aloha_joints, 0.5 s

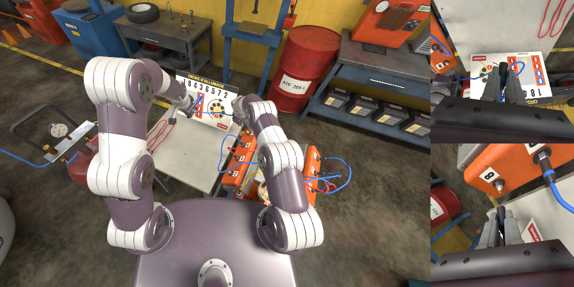R joints -8 68 14 51 -26 37 -16, 646 -164 990, 26 -23 -94, -64 68 -34, 15. L joints -7 28 6 104 1 19 -28, 549 125 1179, 39 -6 -92, 54 82 18, 15. Torso joints 886. Base. Head 0 57. Camera 15 1 1748, 54 0 -84, 0 -100 0
[-0.130, 0.492, 0.101, 1.809, 0.014, 0.329, -0.497, 0.16, -0.143, 1.178, 0.243, 0.894, -0.457, 0.644, -0.273, 0.16, 0.886, 0.000, 0.000, 0.000, 0.001, 0.999]

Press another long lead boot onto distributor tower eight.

[-0.130, 0.496, 0.104, 1.808, 0.028, 0.315, -0.519, 0.00, -0.125, 1.334, 0.208, 0.772, -0.472, 0.644, -0.266, 0.00, 0.886, 0.000, 0.000, 0.001, 0.001, 0.999]
